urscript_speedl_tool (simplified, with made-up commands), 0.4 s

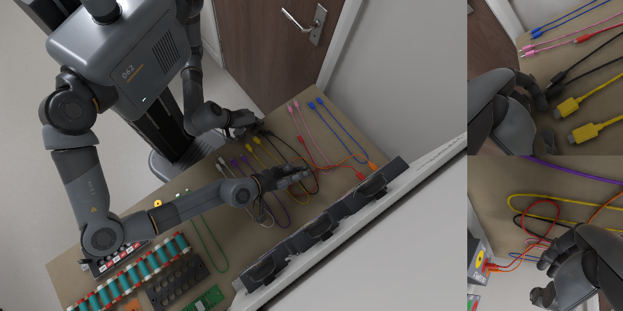R 150 817 221, 95 -21 23, 10 91 39, 24, tips 17 26 124, 25 67 125, 6 67 124, -13 40 67. L -14 912 395, 12 98 -17, -79 -1 -62, 14, tips 17 -25 107, 26 -68 109, 6 -44 75, -13 -40 66. Base. Camera 911, -7 94 33, 100 8 0

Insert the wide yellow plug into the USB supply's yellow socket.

right: speedl(in_tool([0.000, 0.000, 0.000, 0.00, 0.00, 0.00]), a=5)
right: rq_move(191)
right: set_thumb([0.000, 0.000, 0.000])
right: set_index([0.000, 0.000, 0.000])
right: set_middle([0.000, 0.000, 0.000])
right: set_ring([0.000, 0.000, 0.000])
left: speedl(in_tool([0.051, -0.004, 0.012, 0.00, 0.00, 0.00]), a=5)
left: rq_move(215)
left: set_thumb([0.002, 0.000, -0.002])
left: set_index([0.000, 0.000, 0.000])
left: set_middle([0.000, 0.000, 0.000])
left: set_ring([0.000, 0.000, 0.000])
set_base([0.000, 0.000, 0.000])
